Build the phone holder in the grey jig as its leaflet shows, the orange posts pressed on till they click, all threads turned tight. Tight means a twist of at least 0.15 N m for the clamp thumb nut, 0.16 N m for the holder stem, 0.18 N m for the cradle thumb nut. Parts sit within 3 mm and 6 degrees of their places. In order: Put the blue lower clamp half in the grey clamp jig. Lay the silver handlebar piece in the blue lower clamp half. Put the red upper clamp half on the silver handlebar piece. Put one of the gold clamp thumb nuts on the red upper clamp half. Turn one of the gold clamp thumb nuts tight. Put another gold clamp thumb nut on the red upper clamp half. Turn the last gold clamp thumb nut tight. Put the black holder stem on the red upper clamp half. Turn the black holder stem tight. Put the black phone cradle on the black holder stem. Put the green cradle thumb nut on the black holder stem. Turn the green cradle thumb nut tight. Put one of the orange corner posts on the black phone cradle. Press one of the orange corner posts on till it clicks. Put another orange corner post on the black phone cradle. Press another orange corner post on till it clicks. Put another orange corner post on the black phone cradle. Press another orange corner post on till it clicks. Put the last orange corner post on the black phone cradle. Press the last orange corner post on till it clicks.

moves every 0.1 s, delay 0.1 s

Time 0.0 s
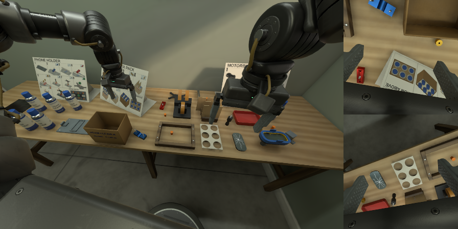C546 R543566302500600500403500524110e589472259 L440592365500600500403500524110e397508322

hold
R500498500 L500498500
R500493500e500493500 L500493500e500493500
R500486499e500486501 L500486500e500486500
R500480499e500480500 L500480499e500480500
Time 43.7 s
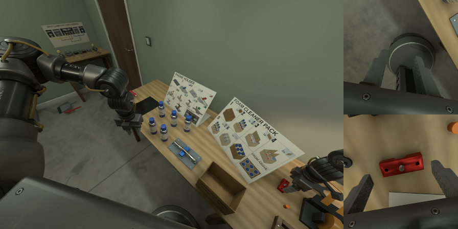C546 R652672291500600500420500440091e655563244 L452626337501600500599499490039e396533333

R498511500
R498522500
R499524501
R500518501
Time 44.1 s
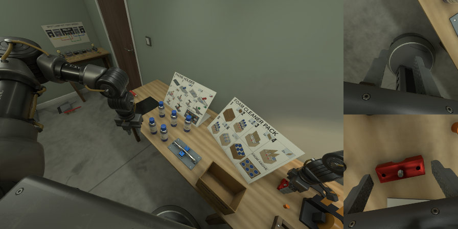C546 R652680291500600500420500440091e654567247 L452626337501600500599499490039e396533333

R500509500
R499502500
hold
hold
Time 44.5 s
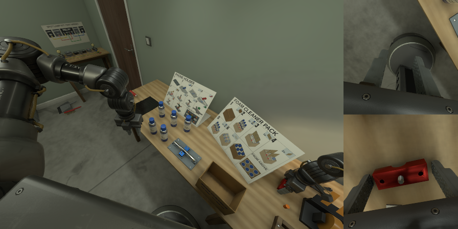C546 R651682291500600500420500440091e653568248 L452626337501600500599499490039e396533333

R500500500500501500460
R500500500500501500460
R500500500500500500460
R500500500500500500460
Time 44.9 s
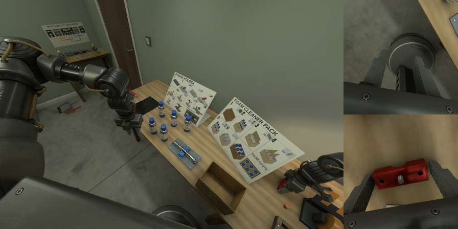C546 R651682291500600500420500440076e653568247 L452626337501600500599499490039e396533333

R500500500500500500490
R500500500500500500490
R500498500500500500490
R500491500
R500482500
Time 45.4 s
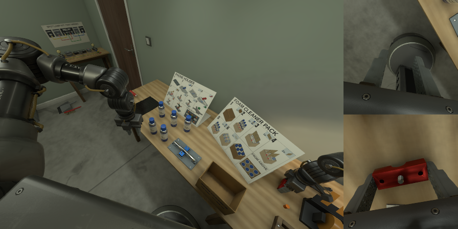C546 R651680291500600500420500440075e653568247 L452626337501600500599499490039e396533332

R499472499
R500465499
R500461500
R499458500
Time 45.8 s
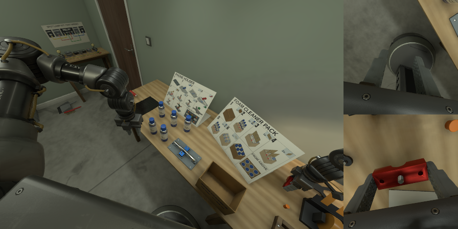C546 R651666291500600500420500440075e656561242 L452626337501600500599499490039e396533333

R493455498
R484455495e504479486
R470457491500499500500e502480488
R457460489
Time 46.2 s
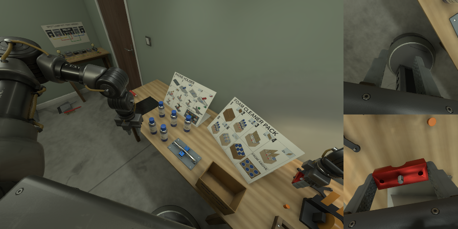C546 R644647289500600501420501440075e657552235 L452625337500600500599500490039e396533332

R446464488499499500500
R441470490499498501500e495484516
R439480493499498501500e493480527
R439489495e488483539
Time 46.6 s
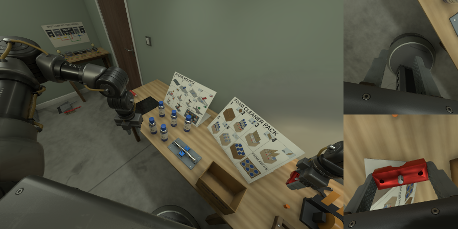C546 R618633284501600501421501438075e656544240 L452625337500600500599500490039e396532333

R440496498499499501500e484489548
R441499501499498501500e477492556
R442500504e472493559
R443500508500498501500e465493560
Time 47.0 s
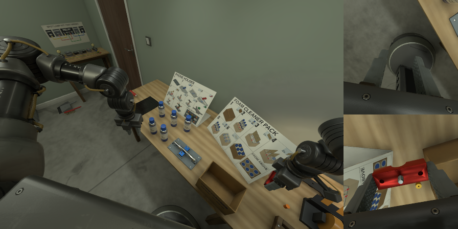C546 R596633285501600500422501437075e647540263 L452625337500600500599500490039e396533333

R444500511
R445500514
R448500518500499501500
R450501521500498500500
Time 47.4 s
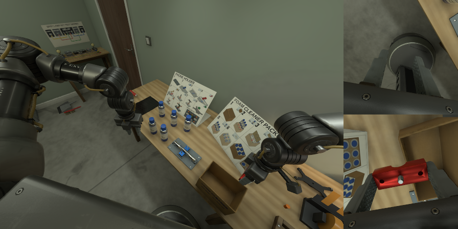C546 R573633291500600500424500435075e627539287 L452625337501600500599499490039e396533332

R453507524500498500500
R453514528e454510533
R454519531500499501500e455514528
R456521534e456518524
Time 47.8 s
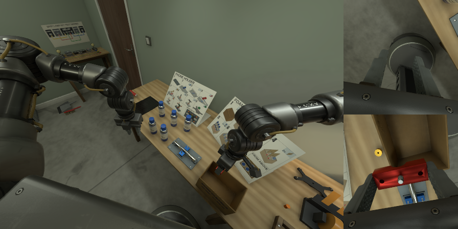C546 R552637303500600500425500434075e607542302 L452624337500600500599500490039e396532332

R457523538501498500500e457521521
R459524541501498500500e456520518
R460526545e454519515
R462526548501499500500
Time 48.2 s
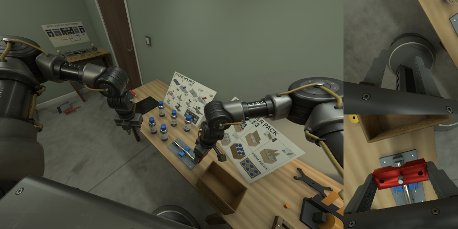C546 R534649321500600499426500432075e586552310 L452625337501600500599499490039e396533333

R466526546501498500500
R472523541
R482522531
R490519520
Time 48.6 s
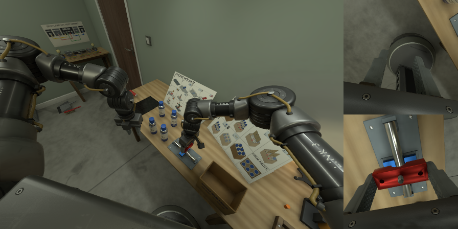C546 R521659337500600499428500431075e568560313 L452625337501600500599499490039e396532332

R497516509
R501512503
R502507500
hold
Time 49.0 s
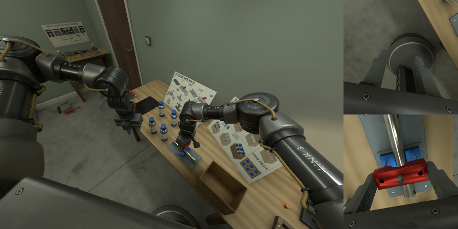C546 R520664340500600500428500431075e565564313 L452625337501600500599499490039e396533332

hold
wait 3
R501499500
hold
hold
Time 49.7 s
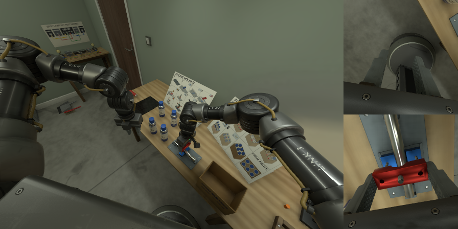C546 R520664340500600500428500431075e566564313 L452625337501600500599499490039e396533332

hold
R500503499
R500506497
R500507498
R500506499
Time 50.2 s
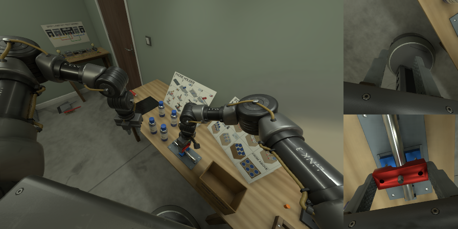C546 R520666339500600500428500431075e565566312 L452625337501600500599499490039e396533332

R500505499
R500505500
hold
hold
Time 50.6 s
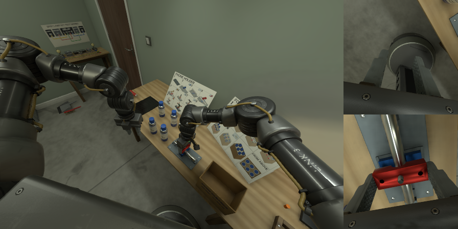C546 R520669339500600500428500431075e565567312 L452625337501600500599499490039e396533332

hold
R500507499
R500514499
R500515500
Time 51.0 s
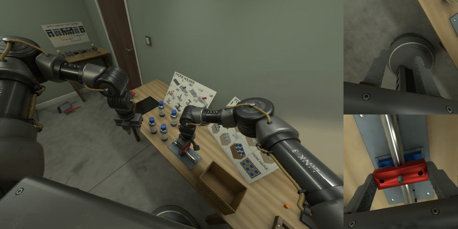C546 R520672339500600500428500431075e564570312 L452625337501600500599499490039e396533332

R501511500
R501506500
hold
hold
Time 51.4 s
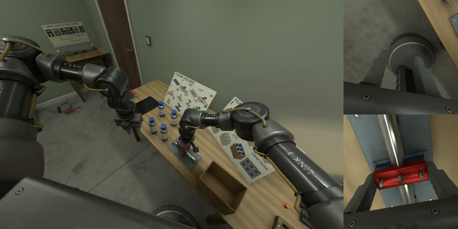C546 R520675339500600500428500431075e564572311 L452625337501600500599499490039e396533332

R500500499500500501512
hold
R500500500
hold
R500498500
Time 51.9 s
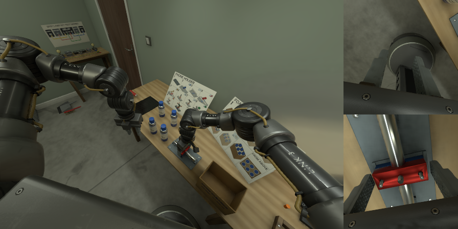C546 R520675339499600500428500431087e564572311 L452625337501600500599499490039e396533332

R500486500
R502474500
R507469502501495500500
R515471503501489501460
